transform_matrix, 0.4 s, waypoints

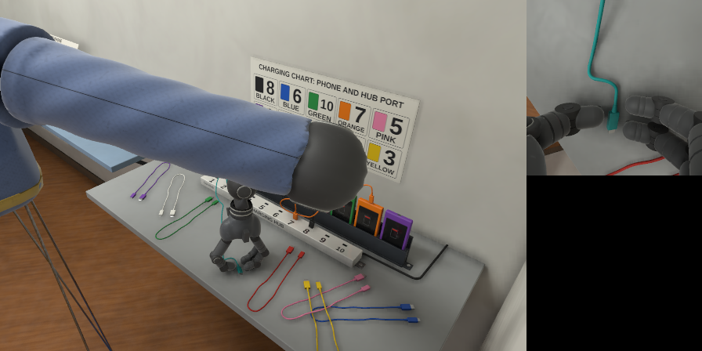R 521 -347 857, -11 -3 -99, 93 -37 -9, 21, tips 0 -22 159, 15 21 160, -15 21 160. Base. Camera 39 -950 1661, 58 61 -54, 73 -69 1
matrix: 0.364 0.925 -0.105 0.521 0.929 -0.369 -0.031 -0.347 -0.067 -0.087 -0.994 0.857; gripper: 0.021; thumb: 0.000 -0.022 0.159; index: 0.015 0.021 0.160; middle: -0.015 0.021 0.160
base: 0.000 0.000 0.000

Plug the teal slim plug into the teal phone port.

matrix: 0.398 0.917 -0.012 0.521 0.917 -0.398 -0.025 -0.347 -0.028 -0.001 -1.000 0.867; gripper: 0.020
